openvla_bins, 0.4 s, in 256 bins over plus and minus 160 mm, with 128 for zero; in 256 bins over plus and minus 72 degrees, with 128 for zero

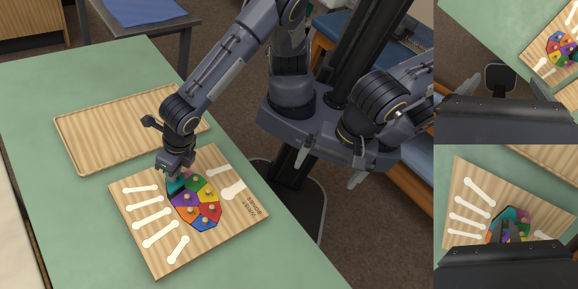R -111 78 854, -15 63 76, 45 -64 62, 13. L 237 61 720, -15 63 76, -93 -36 11, 110. Base. Camera 787, 16 -63 -76

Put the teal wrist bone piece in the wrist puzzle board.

129 135 133 128 130 130 0 128 128 128 128 128 128 255 128 128 128
